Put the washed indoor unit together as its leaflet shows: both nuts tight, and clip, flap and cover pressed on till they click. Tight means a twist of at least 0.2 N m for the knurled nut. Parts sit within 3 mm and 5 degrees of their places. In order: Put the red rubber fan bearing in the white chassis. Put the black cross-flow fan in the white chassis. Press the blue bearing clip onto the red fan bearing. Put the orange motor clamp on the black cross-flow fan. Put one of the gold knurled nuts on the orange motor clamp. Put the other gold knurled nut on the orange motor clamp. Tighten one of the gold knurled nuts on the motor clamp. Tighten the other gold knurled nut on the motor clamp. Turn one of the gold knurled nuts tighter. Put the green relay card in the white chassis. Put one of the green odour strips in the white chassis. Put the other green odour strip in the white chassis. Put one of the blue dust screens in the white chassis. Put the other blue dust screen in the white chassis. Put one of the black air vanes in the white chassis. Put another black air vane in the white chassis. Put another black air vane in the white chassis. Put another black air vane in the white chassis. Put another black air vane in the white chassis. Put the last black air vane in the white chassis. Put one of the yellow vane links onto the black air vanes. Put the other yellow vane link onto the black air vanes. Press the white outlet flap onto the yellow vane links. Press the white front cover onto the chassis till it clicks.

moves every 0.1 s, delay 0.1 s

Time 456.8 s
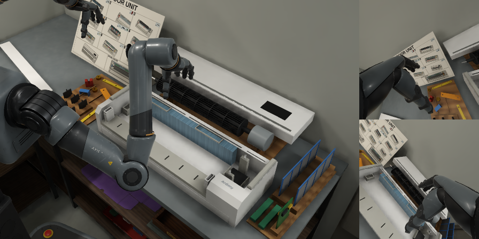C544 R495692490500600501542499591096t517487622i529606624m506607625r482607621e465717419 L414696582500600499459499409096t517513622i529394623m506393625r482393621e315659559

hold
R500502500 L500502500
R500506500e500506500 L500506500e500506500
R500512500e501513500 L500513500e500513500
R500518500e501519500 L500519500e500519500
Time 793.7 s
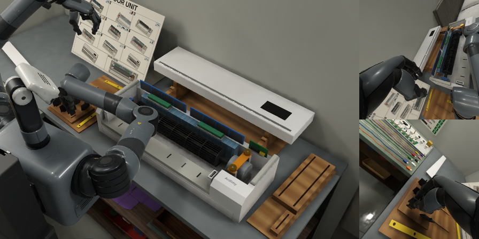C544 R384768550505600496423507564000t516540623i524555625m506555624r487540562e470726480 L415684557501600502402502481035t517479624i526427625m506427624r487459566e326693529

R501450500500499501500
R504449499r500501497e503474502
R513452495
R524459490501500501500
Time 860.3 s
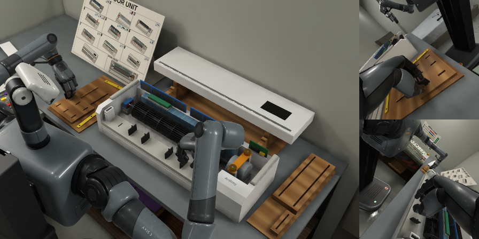C544 R507733442495600506421492560015t516531623i525563625m506562624r487540567e503733358 L374777579509599492429512570010t517468623i525440624m506442624r487460566e317725526

Li500504500m500505500
Lt500497500i500504500m500504500
Lt500497501i500504501m500500499
Lt500499500i500504500m500499499
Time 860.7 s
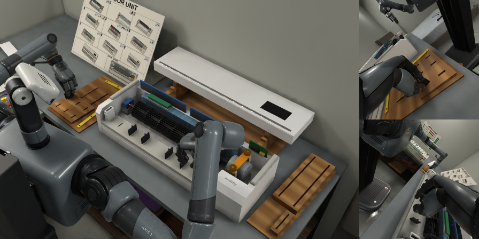C544 R507733442495600506421492560015t516531623i525563625m506562624r487540567e503733358 L374777579509599492429512570003t517465623i524444624m506447625r487460566e317725526

Lt501493497i500504498m500506497r500500499
Lt502483493i499508495m500511495r500500497
Lt503476490i499511494m500513494
L499498500r500500497
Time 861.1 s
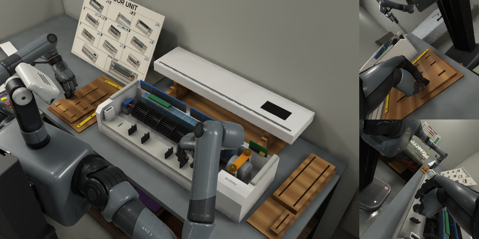C544 R507733442495600506421492560015t516531623i525563625m506562624r487540567e503733358 L375777579509599492429512570000t517463623i524446624m506448624r487460565e317725526

L499487500m500512494r500500497
L501476499
L510469491i499511495r500500497
L521468481500499501500
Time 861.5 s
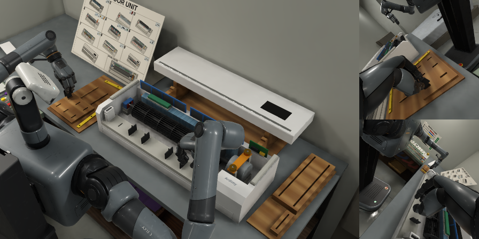C544 R507733442495600506421492560015t516531623i525563625m506562624r487540567e503733358 L375772580509599492429512570000t517462623i524446624m506448624r487460561e316723526

L530472473r500499497
L536478468e496489498
L538480467500500500500
L538480467r500499498
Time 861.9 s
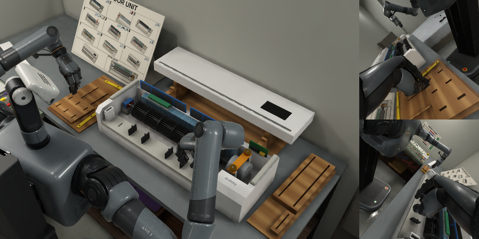C544 R507733442495600506421492560015t516531623i525563625m506562624r487540567e503733358 L387760569508599493429511569000t517462623i524446624m506448624r487459558e313718524

L539480466501499500500
L539480466
L539480466500500500500
L539481467500500500500e514498510
